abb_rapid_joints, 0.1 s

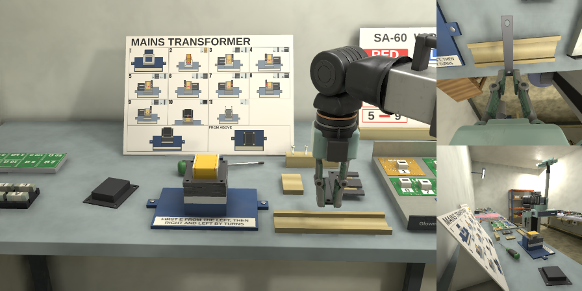R joints 50 91 60 60 0 -91 42, 420 -446 76, 0 0 -100, -100 4 0, 15. Torso joints 608. Base. Camera 566 285 505, 6 -91 -41, -100 -6 -2
MoveAbsJ [50.2,90.6,59.8,59.8,-0.1,-90.7,42.0], vmax, fine, tool0;
g_MoveTo 15.0;
Set_torso [608.1];
Set_base [0.0,0.0,0.0];

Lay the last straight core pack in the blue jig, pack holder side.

MoveAbsJ [45.9,92.9,90.6,90.6,-0.1,-92.9,45.4], vmax, fine, tool0;
g_MoveTo 0.0;
Set_base [0.1,0.0,0.0];
